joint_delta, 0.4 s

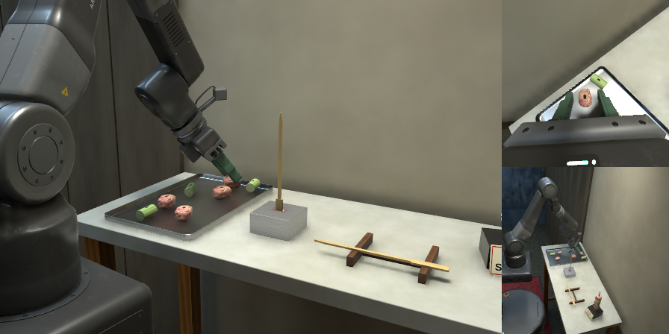R joints -14 38 100 112 -27 101, 548 53 39, 55 -29 -78, -47 -89 0, 46. Torso joints 464. Camera -230 -580 332, 77 57 -27, 60 -80 0

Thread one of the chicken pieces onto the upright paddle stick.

R497526499441512559493
